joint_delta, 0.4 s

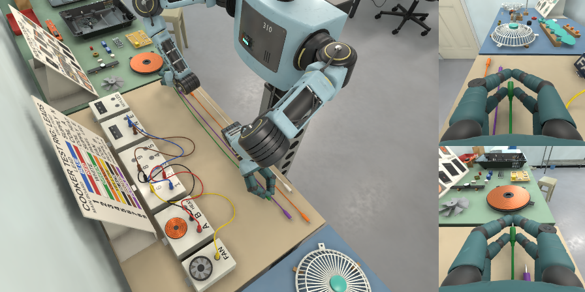R joints 81 37 -147 117 56 -107 -79, 263 -395 65, 2 -91 -42, -100 -2 -1, 0, tips 18 -5 130, 19 8 130, -19 13 132, -19 -10 132. L joints 79 16 -142 112 -104 107 111, 256 300 66, 0 91 -42, 100 1 0, 0, tips 18 6 130, 19 -7 130, -19 -14 132, -19 9 132. Torso joints 785. Base. Camera 663 572 912, -36 -48 -80, -83 55 4

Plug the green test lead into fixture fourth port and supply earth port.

R528516502525507491493501t500503499i500495497m500490496r500509496 L532514511533512510497500t500497499i500505498m500509496r500492497 B500500500
